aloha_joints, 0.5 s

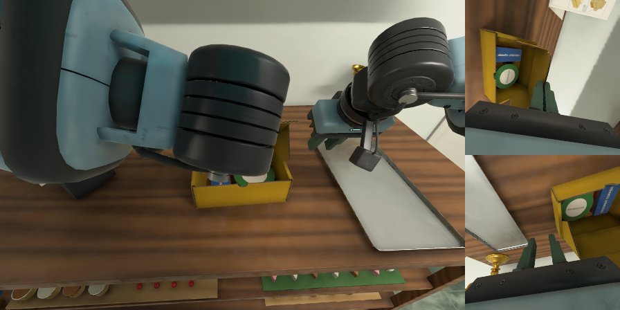R joints 148 54 -102 122 -98 81 74, 518 -243 169, 46 -3 -89, 9 100 1, 26. L joints 151 9 -97 114 -119 88 15, 512 -38 237, 82 -4 -57, 56 -3 82, 2. Torso joints 339. Base. Head -8 41. Camera 218 -13 427, 74 -11 -66, -14 -99 0
[2.641, 0.154, -1.699, 1.986, -2.070, 1.540, 0.258, 0.02, 2.580, 0.950, -1.773, 2.134, -1.714, 1.420, 1.286, 0.24, 0.339, 0.000, 0.000, 0.000, -0.145, 0.722]

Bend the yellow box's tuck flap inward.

[2.638, 0.045, -1.915, 2.127, -2.498, 1.709, 0.562, 0.00, 2.516, 0.682, -1.774, 1.425, -1.372, 1.582, 0.779, 0.24, 0.340, 0.000, 0.000, 0.000, -0.145, 0.722]
